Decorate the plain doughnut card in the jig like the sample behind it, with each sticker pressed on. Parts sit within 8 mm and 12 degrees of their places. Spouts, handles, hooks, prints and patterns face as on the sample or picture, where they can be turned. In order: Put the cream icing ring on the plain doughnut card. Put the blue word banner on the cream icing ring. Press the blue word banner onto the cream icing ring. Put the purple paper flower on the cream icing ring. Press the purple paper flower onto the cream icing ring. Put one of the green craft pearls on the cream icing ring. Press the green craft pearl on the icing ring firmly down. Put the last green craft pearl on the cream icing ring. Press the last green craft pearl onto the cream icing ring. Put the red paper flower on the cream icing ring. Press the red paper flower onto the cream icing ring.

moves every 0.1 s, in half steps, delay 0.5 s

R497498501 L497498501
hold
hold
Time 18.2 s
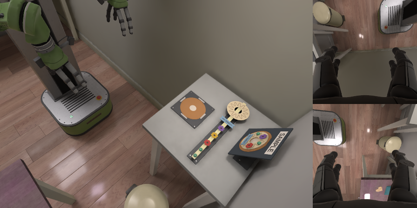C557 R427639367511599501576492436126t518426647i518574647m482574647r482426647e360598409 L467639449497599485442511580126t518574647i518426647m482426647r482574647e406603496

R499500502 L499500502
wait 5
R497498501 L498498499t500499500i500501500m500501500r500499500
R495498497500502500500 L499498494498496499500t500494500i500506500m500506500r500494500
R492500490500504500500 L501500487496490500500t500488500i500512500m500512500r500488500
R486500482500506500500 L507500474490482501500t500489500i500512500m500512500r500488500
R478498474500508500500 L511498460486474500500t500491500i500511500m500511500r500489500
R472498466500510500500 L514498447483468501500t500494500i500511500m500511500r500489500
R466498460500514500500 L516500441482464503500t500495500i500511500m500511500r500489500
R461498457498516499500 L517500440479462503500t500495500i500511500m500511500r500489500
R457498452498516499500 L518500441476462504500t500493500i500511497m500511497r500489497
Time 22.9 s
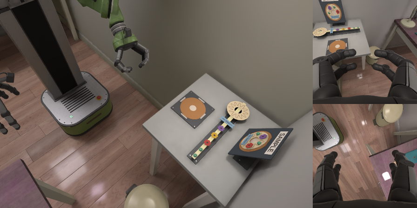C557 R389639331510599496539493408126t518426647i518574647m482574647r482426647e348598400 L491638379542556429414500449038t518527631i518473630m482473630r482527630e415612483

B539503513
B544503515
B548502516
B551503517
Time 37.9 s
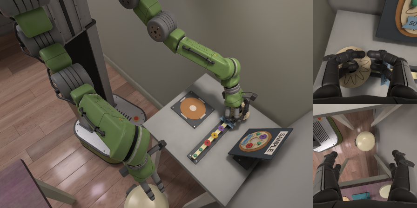C557 R500656286511599499559493420126t518426647i518574647m482574647r482426647e444615343 L604679352546581463437500422002t518511625i518494622m482478630r482521630e514619422

L500496504488500511500t500502501m500514494r500487494
L500496504486500510500t500502501i500497501m500513494
L500496504487500509500i500498501r500488494
L500496504490500508500i500499501
L501496503490500508500i500501500m500514493r500486493
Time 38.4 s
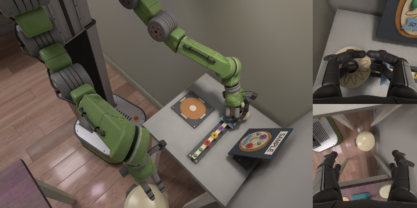C557 R500656286511599499559493420126t518426647i518574647m482574647r482426647e444615343 L604679352544581460437496422002t518512626i518493624m482478630r482521630e515619422

L501494503t500499499i500502499m500515492
L499494502496500502500i500503498m500516492r500485492
L499494502i500502499
L499492502t500499500
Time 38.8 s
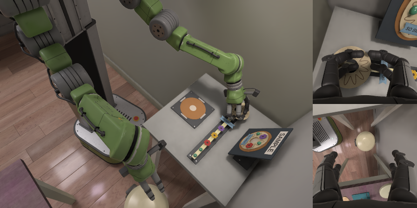C557 R500656286511599499559493420126t518426647i518574647m482574647r482426647e444615343 L605679352538580453438484423007t518513627i518490625m482478630r482521630e517618424

L499492502
L499490502
L498496506t500495500i500505500m500509499r500484494
L499500509t500504505i500491507m500492508r500500504
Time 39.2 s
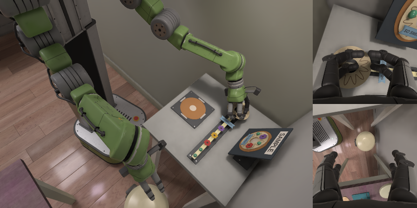C557 R500656286511599499559493420126t518426647i518574647m482574647r482426647e444615343 L605678353534579449439478424005t518513626i518492624m482478630r482521630e518618425

L501500510m500490508r500502505
L501498510r500503504
L501494506r500501501
L498494503i500499500r500500499
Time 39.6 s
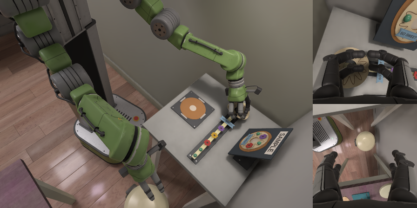C557 R499656286511599499559493419126t518426647i518574647m482574647r482426647e444615343 L605676352535579449439477424004t518512626i518493624m482492623r482516627e518617425

hold
hold
L499498502
hold
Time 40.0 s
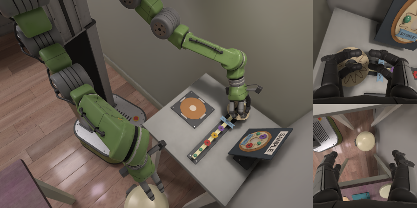C557 R500656286511599499559493420126t518426647i518574647m482574647r482426647e444615343 L605676353534579449439477424014t518515631i518485630m482486630r482516632e518617425

L499496502t500502500i500497500m500497500r500503500
L496490502500502496500t500508500i500492500m500492500r500508500
L492484505502506489500t500513500i500487500m500487500r500513500
L487474506505508482500t500512500i500488500m500488500r500512500
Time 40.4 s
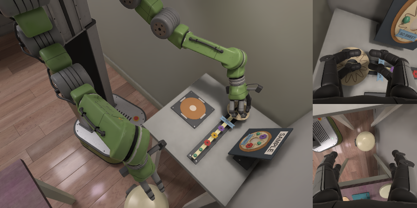C557 R500656286511599499559493420126t518426647i518574647m482574647r482426647e444615343 L605675353534579449439478424016t518516631i518484631m482484631r482516631e518617425

L484466507505508477500
L484464507505510477500
L485466505505510477500
L488474504503508481500
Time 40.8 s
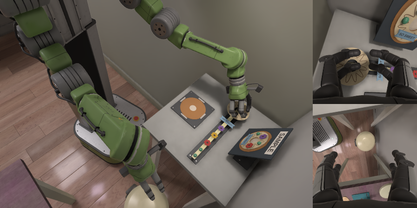C557 R500656286511599499559493420126t518426647i518574647m482574647r482426647e444615343 L605674353535579449438478424021t518519631i518482631m482482631r482519631e517617426

L491482504501506487500
L496490502502502494500
L499496502
hold
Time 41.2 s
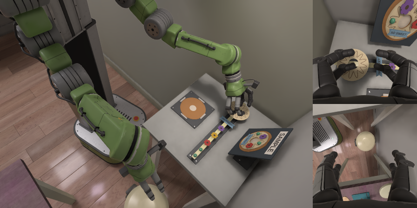C557 R500656286511599499559493420126t518426647i518574647m482574647r482426647e444615343 L602668354543574449431491428045t518531631i518470631m482470631r482530631e510621428

hold
L503504499503498502500t500497500i500503500m500503500r500497500
L505510496506494506500
L509516494508488510500i500503500m500503500
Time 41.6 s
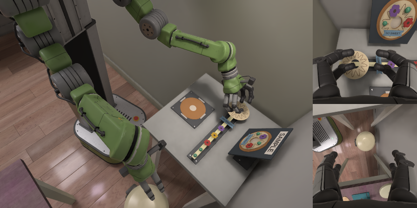C557 R500656286511599499559493420126t518426647i518574647m482574647r482426647e444615343 L601664355549571449427500431045t518531631i518470631m482470631r482530631e506622430

L513524491511486512500t500497499i500502499m500502499r500498499
L513532491511486512500t500495498i500505498m500505498r500495498
L509536494510488511500t500500499i500502499m500502499r500498499
L507534497t500501501i500499501m500499501r500501501
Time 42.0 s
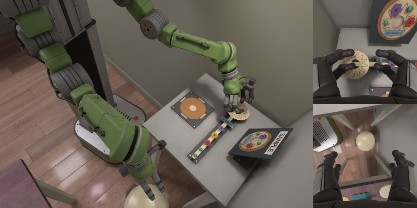C557 R500656286511599499559493420126t518426647i518574647m482574647r482426647e444615343 L601664354548572450428500430043t518529631i518471631m482471631r482529631e507622430

L503528499502498501500t500502501r500502501
L499516502
hold
hold
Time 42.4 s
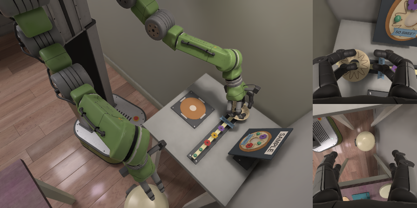C557 R500656286511599499559493420126t518426647i518574647m482574647r482426647e444615343 L604671353546580461436500424034t518525630i518475629m482475629r482525630e512618424

hold
L496504502
L493512500
L494514501
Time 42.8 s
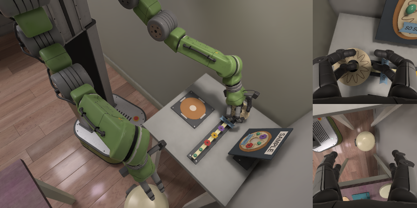C557 R500656286511599499559493420126t518426647i518574647m482574647r482426647e444615343 L605676352546581463437500422038t518527631i518473631m482473631r482527631e514618422

L497510501
L499506502
L499504502
L498504503
hold
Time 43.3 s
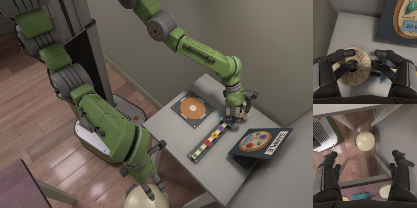C557 R500656286511599499559493420126t518426647i518574647m482574647r482426647e444615343 L604678352546581463437500422038t518527631i518473631m482473631r482527631e514618422

hold
L496500502t500494500i500506500m500505500r500494500
L496498502i500511500m500511500r500489500
Lt500495500m500510500
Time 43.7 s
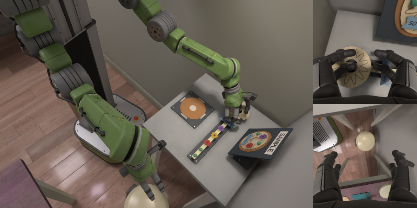C557 R500656286511599499559493420126t518426647i518574647m482574647r482426647e444615343 L604679352546581463437500422038t518527631i518473631m482473630r482527631e514618422

L498498503t500498500i500505500m500501500r500494499
Lt500499500i500503500m500499499r500499499
Lt500498500i500501500
Lt500497500
Lt500501500i500501500m500501500
Lt500498499i500505498m500506498r500494498
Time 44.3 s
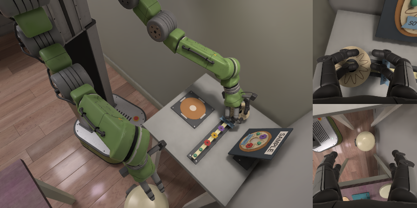C557 R500656286511599499559493420126t518426647i518574647m482574647r482426647e444615343 L604679352546581463437500422024t518521631i518481631m482478631r482520631e514618422

Lt500494496i500512494m500513495r500488494
L501498503495500504500t500489494i500517490m500519491r500481490
L501496503490500508500m500520490r500480489
L501496503487500509500t500496498i500507496m500519490
L502496504487500509500t500501501i500500501m500516492r500484491
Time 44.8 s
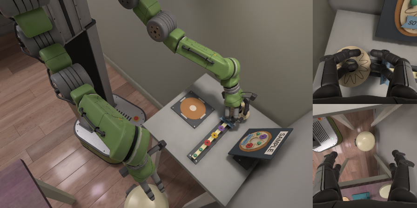C557 R500656286511599499559493420126t518426647i518574647m482574647r482426647e444615343 L604679352546581463437500422019t518519631i518484631m482477631r482520631e514618422

L501496506487500509500t500505503i500494504m500510496r500490495
L501496506487500509500t500505505i500487507m500508500r500495500
L502496504489500510500m500509500
L501496503490500508500m500510500r500494499
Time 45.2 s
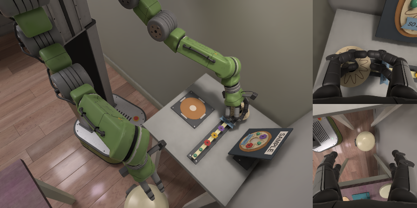C557 R500656286511599499559493420126t518426647i518574647m482574647r482426647e444615343 L604679352543581460437496422000t518511626i518497623m482478631r482520631e515618422

L499498502492502505500m500510498r500492497
L498498503m500510497r500491496
L499496502499500502500i500499500m500510496r500490495
Lm500511495r500489494
